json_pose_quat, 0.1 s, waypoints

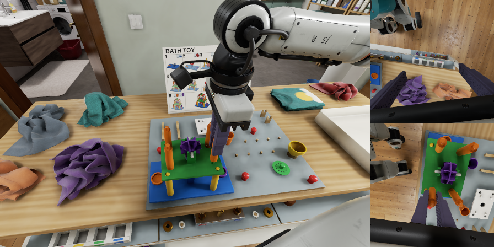R 348 -206 207, 1 -1 -100, 95 -30 1, 17. L 330 329 355, 0 0 -100, 0 100 0, 128. Base. Head -24 43. Camera 146 -34 520, 67 -30 -68, -41 -91 0
{"right": {"position": [0.348, -0.206, 0.207], "rotation": [0.004, 0.806, 0.592, 0.001], "gripper": 0.017}, "left": {"position": [0.330, 0.329, 0.355], "rotation": [0.000, 0.000, -1.000, 0.000], "gripper": 0.128}, "base": [0.000, 0.000, 0.000], "head": [-0.421, 0.750]}

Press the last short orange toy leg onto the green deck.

{"right": {"rotation": [0.003, 0.804, 0.594, 0.002], "gripper": 0.000}, "head": [-0.424, 0.750]}
